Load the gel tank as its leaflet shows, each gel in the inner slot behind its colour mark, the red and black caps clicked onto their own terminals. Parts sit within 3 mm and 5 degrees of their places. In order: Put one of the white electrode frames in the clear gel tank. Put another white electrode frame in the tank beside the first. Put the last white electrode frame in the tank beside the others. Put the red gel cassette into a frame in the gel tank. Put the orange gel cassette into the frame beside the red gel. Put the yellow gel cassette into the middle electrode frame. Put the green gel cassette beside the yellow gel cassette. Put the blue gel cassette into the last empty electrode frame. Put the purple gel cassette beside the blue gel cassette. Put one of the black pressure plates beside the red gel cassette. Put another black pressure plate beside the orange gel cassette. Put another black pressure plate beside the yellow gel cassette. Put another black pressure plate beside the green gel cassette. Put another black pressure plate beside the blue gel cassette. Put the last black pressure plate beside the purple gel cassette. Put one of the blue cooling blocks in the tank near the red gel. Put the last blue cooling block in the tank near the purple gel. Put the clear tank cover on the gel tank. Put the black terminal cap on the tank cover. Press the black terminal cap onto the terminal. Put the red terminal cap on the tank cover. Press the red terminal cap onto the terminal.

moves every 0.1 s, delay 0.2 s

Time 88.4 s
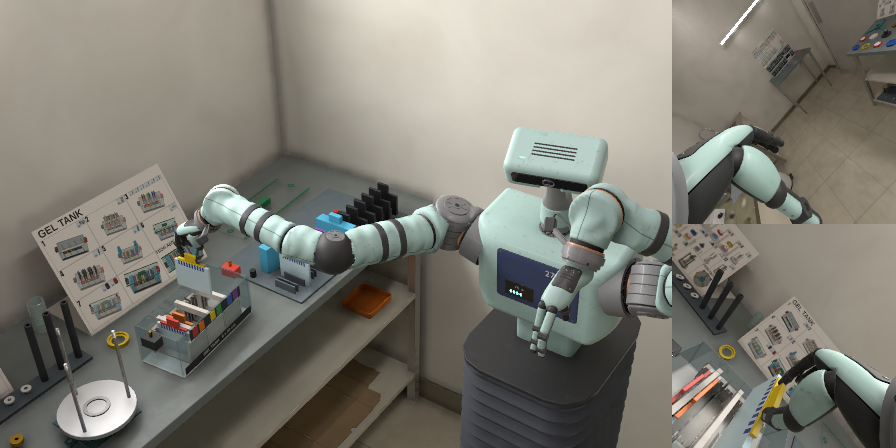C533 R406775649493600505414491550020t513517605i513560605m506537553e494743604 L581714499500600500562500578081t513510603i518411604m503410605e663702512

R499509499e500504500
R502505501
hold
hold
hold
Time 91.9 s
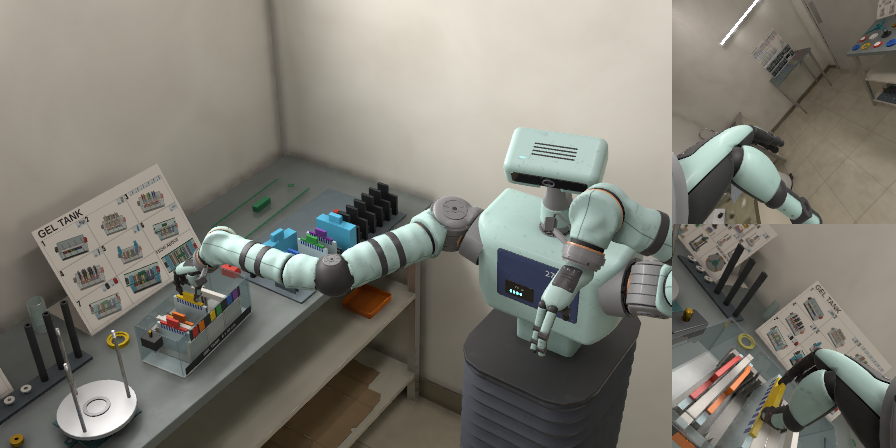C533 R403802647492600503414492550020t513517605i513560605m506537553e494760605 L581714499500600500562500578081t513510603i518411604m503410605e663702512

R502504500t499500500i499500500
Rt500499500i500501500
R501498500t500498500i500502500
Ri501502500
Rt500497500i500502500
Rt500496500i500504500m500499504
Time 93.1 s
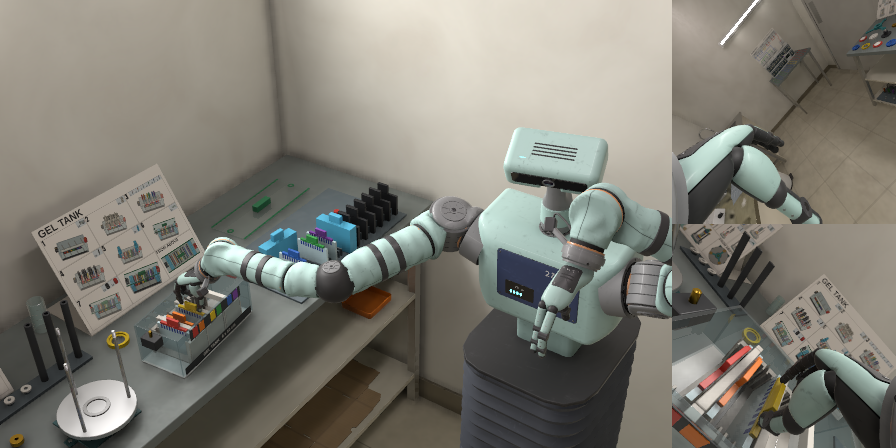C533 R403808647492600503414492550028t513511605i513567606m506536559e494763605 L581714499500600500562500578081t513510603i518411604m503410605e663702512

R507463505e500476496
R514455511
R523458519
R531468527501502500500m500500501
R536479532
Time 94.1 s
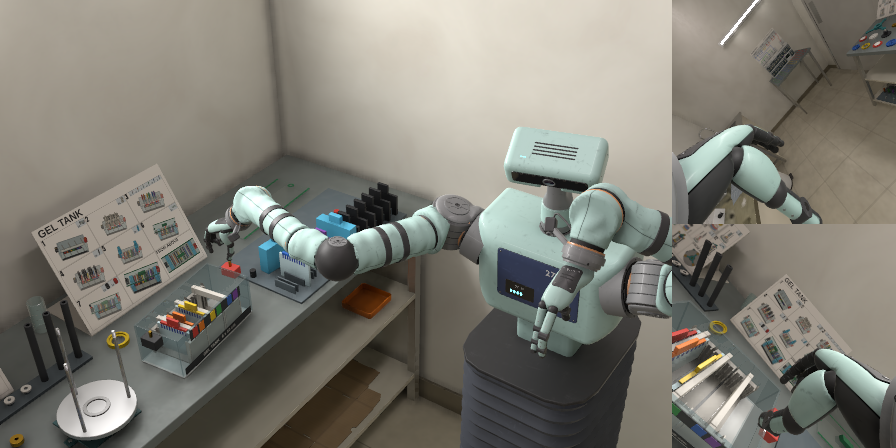C533 R424783667492600504415491552028t513511605i513567606m505536563e496745601 L581714499500600500562500578081t513510603i518411604m503410605e663701512

R541493536500502500500
R540493536500502500500
R540492536500502499500
R540492536500502499500
R540492536
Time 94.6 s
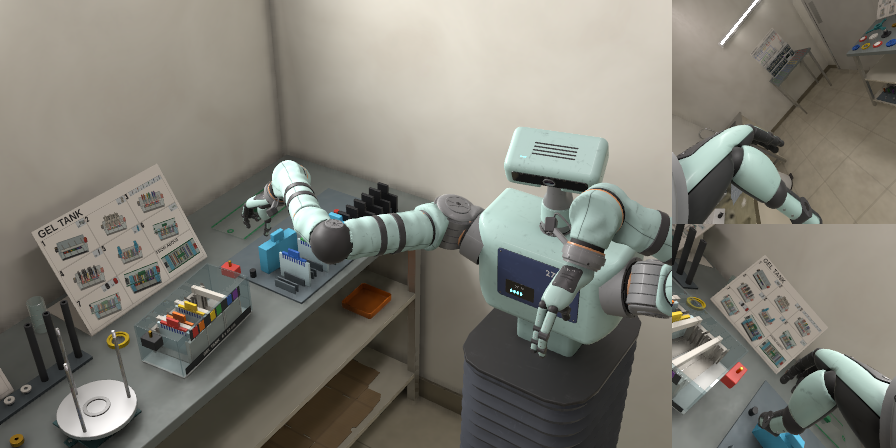C533 R443780686492600504417491555028t513511605i513567606m505536563e493738608 L581714499500600500562500578081t513510603i518411604m503410605e663702512

R541492536501502500500
R540498535
R538507533500502500500
R530522526500502499500
R518537517
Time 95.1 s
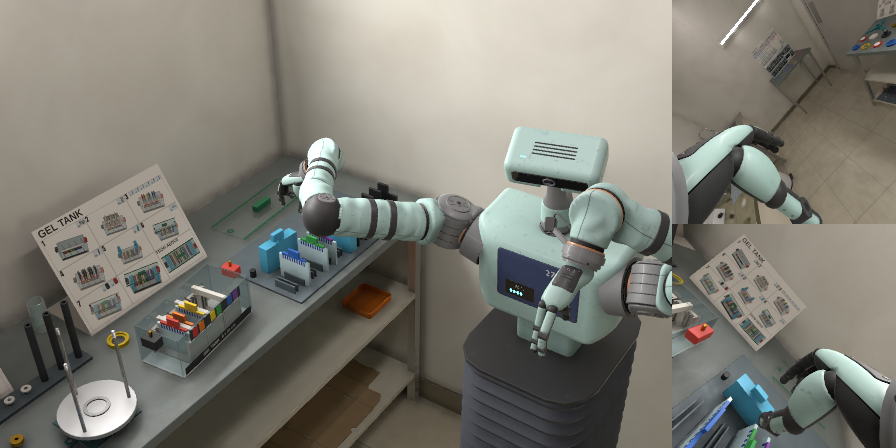C533 R467777709492600505418491557028t513511605i513567606m505536563e489732624 L581714499500600500562500578081t513510603i518411604m503410605e663702512

R509541508
R504538502
R502529500
R502520500
R502511500
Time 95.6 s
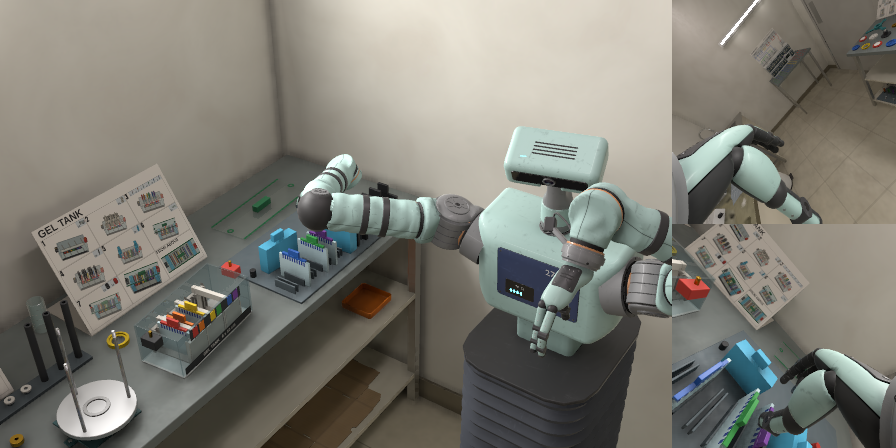C533 R475796718493600505419491558028t513511605i513567606m505536563e486738636 L581714499500600500562500578081t513510603i518411604m503410605e663702511

R502503500
hold
hold
hold
R501500500
R501505500
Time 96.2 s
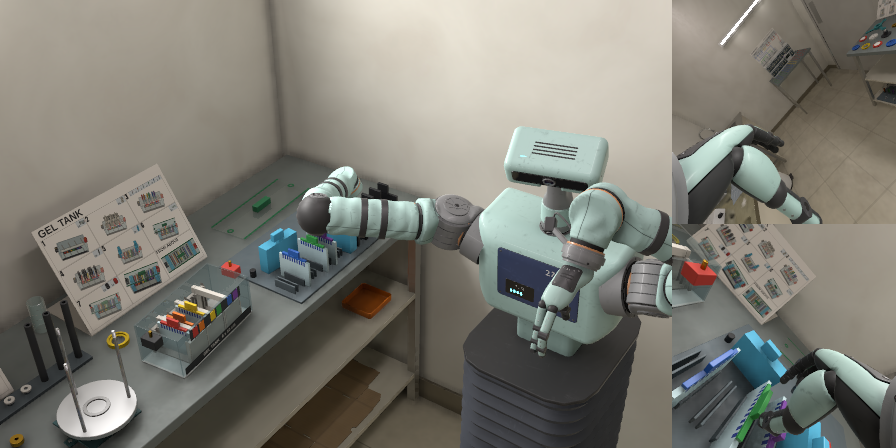C533 R475803718493600505419491559028t513511605i513567606m505536563e485740637 L581713499500600500562500578081t513510603i518411604m503410605e663702512

R502509500
R502511501
R502510501t500503500i500497500
R502506500t500505500i500495500
R501502500500500501500t500505500i500495500
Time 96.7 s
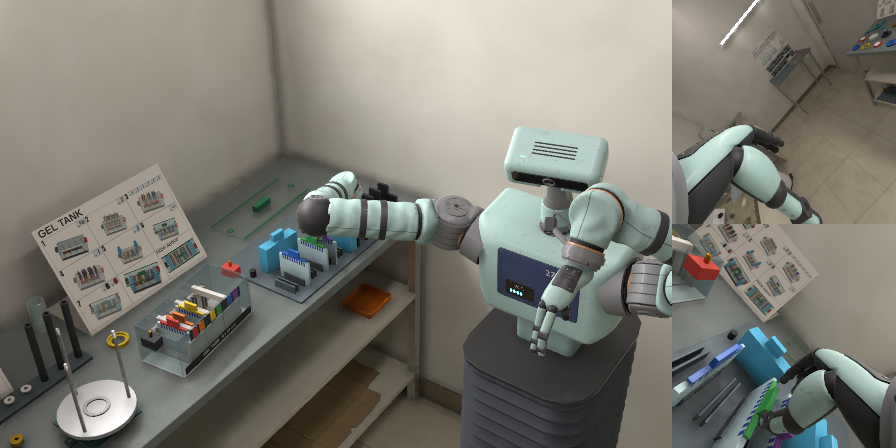C533 R475807718493600505419491559028t513511605i513567606m505536563e485742638 L581714499500600500562500578081t513510603i518411604m503410605e663702511

R501500500t500505500i500494500
Rt500504500i500494500
Rt500502499i500496499
Rt500506499i501493498m500500498
Rt500510498i501489497m500500497
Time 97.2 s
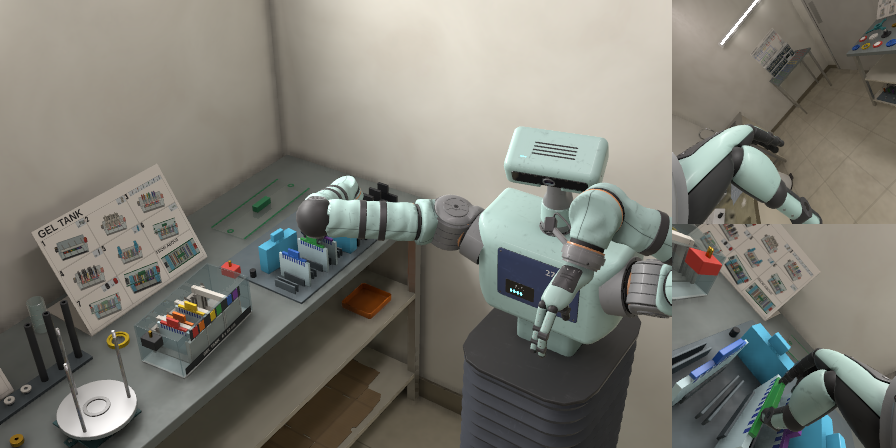C533 R475809718493600505420491559020t513516605i513561606m506536563e485743638 L581714499500600500562500578081t513510603i518411604m503410605e663702512

Rt500511498
R502496500t501512498i501490498m500500497
R502486500m500500497
R501472499
R499459498m500500497
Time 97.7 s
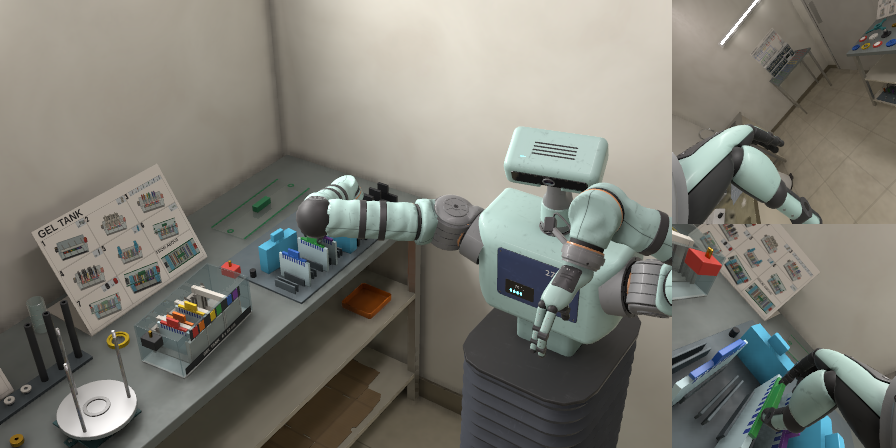C533 R476808718493600505420491559019t513516604i512560605m506536559e485743638 L581714499500600500562500578081t513510603i518411604m503410605e663702512

R496451495
R487452488
R477459479500499500500m500500498
R468472472500498500500
R463483467500498500500
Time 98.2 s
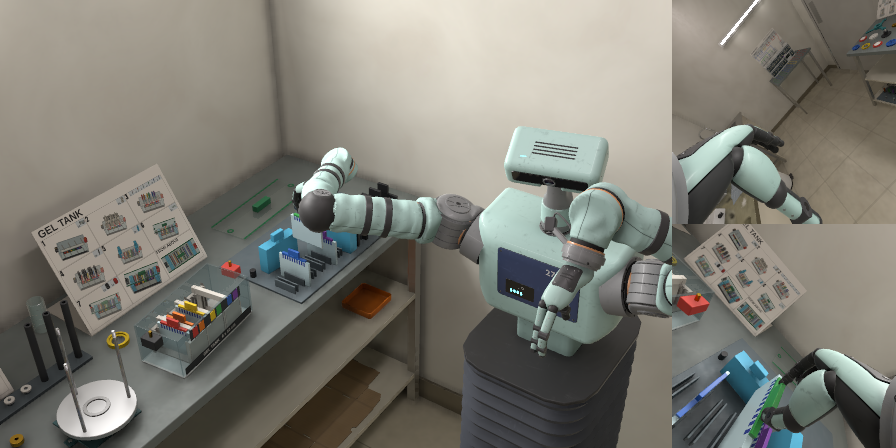C533 R471786713493600505419491559019t513516604i513560605m506536556e487735631 L581713499500600500562500578081t513510603i518411604m503410605e663702512

R461489465500498501500m500501499
R460492465500498501500
R461493466500498500500
R461492466500498500500
R460492465499498501500
